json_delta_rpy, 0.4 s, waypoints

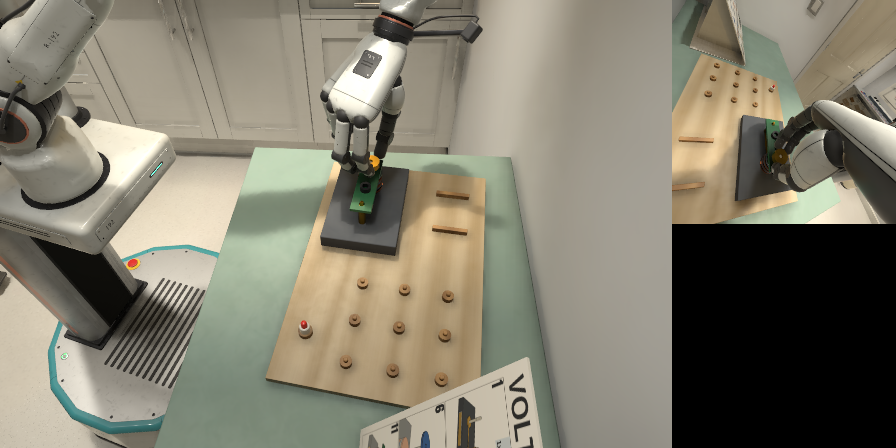R 655 143 112, 2 -1 -100, -38 -92 0, 26, tips 20 43 176, 34 90 178, 9 91 178, -14 57 88, -30 56 80. Camera 829 -446 670, -25 59 -77, 94 33 -5

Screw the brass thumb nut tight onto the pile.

{"arm": {"position": {"x": -1.9, "y": -0.6, "z": 4.0}, "rotation": {"roll": -0.3, "pitch": 0.8, "yaw": 28.3}, "grip": 0.20, "thumb": {"thumb_x": 0.3, "thumb_y": 0.5, "thumb_z": -0.2}, "index": {"index_x": 0.1, "index_y": 1.3, "index_z": 0.0}, "middle": {"middle_x": -0.1, "middle_y": -0.4, "middle_z": -0.5}, "ring": {"ring_x": -0.1, "ring_y": 0.2, "ring_z": 0.7}, "little": {"little_x": 0.8, "little_y": 0.1, "little_z": 0.2}}}
